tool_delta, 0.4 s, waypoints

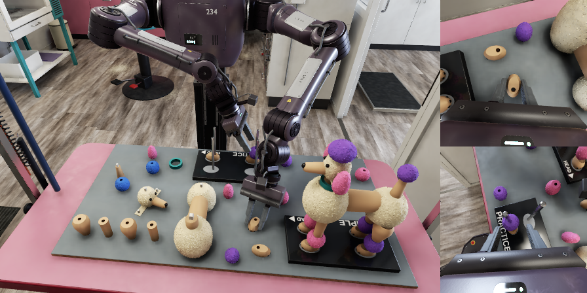R 95 592 739, 48 87 -14, -27 0 -96, 53. L 97 673 484, -21 88 -42, -89 0 46, 29. Base. Camera 703, 0 63 77, 100 0 0

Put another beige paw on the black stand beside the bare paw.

R494569412499500503509 L506500489500500500486 B500500500
